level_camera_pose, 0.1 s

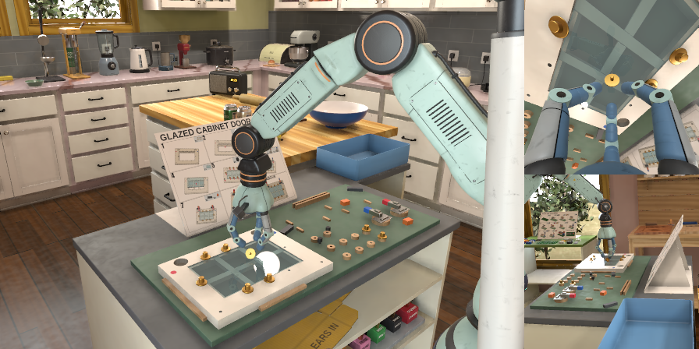R -20 512 910, -1 100 0, -66 -1 75, 33, tips 0 -24 146, 21 12 147, -21 12 146. Base. Camera 586, 0 35 94, 100 0 0
R495628477499600500434499575033t500500500i500500500m500500500 B500500500

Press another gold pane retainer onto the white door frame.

R495631477499600500434500575033
